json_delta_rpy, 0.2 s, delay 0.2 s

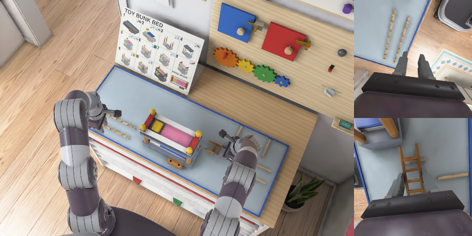R 577 -68 762, 4 40 -92, 100 2 5, 47. L 399 420 869, 0 0 -100, -97 -23 0, 30. Base. Camera 30 -145 2188, 38 21 -90, 47 -88 -1

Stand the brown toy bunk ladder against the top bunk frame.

{"right": {"position": {"x": -44.4, "y": -6.1, "z": 12.7}, "rotation": {"roll": -8.8, "pitch": -8.3, "yaw": 7.2}, "grip": 0.38}, "left": {"position": {"x": -0.4, "y": 0.0, "z": 0.2}}, "base": {"forward": 0.2, "left": 0.3, "turn_left": 0.0}}
